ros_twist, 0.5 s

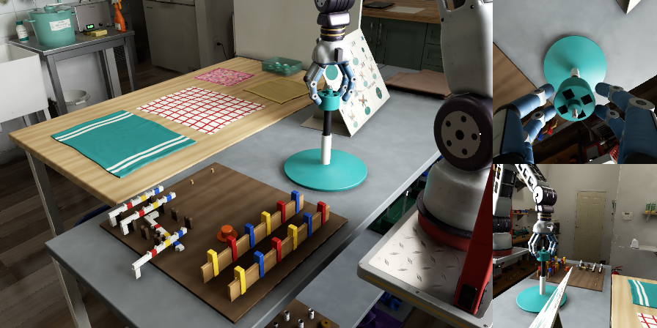R 656 -202 1091, -1 1 -100, -56 -83 0, 58, tips 18 -37 146, 18 37 146, -18 37 146, -18 -37 146. Base. Camera 77 735 1499, 60 -63 -49, -74 -67 -4

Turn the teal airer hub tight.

twist: {linear: {x: 0.000, y: 0.000, z: 0.000}, angular: {x: 0.01, y: -0.03, z: 2.08}}
gripper: {position: 0.058}
thumb: {thumb_x: 0.000, thumb_y: 0.000, thumb_z: 0.000}
index: {index_x: 0.000, index_y: 0.000, index_z: 0.000}
middle: {middle_x: 0.000, middle_y: 0.000, middle_z: 0.000}
ring: {ring_x: 0.000, ring_y: 0.000, ring_z: 0.000}
cmd_vel: {linear: {x: 0.000, y: 0.000}, angular: {z: 0.000}}
